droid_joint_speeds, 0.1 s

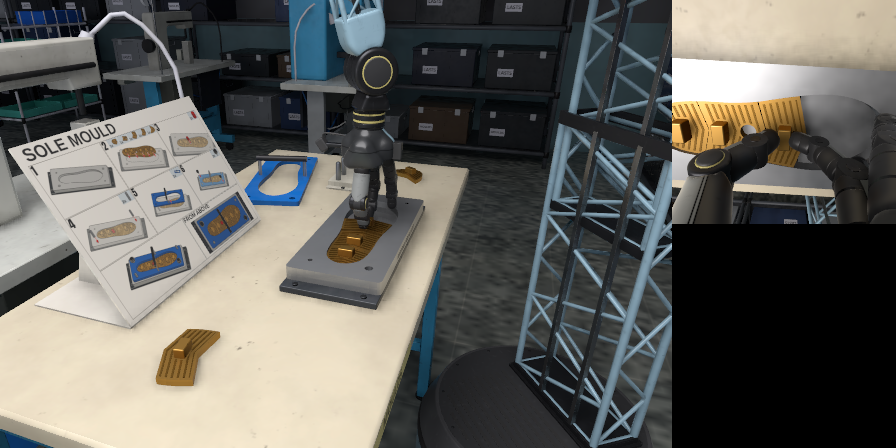R joints 5 82 0 113 -4 -16 123, 483 -30 58, 1 2 -100, -56 -83 -2, 9, tips 0 -17 175, 30 107 171, 0 15 177, -30 95 176. Torso joints 978. Camera 773 834 454, -23 -88 -42, -97 26 0

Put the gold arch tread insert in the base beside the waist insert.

[0.01, 0.02, 0.01, -0.03, 0.00, 0.01, -0.01, 1.00, 0.000, 0.000, 0.000, 0.000, 0.000, 0.000, 0.000, 0.000, 0.000, 0.000, 0.000, 0.000, 0.000]
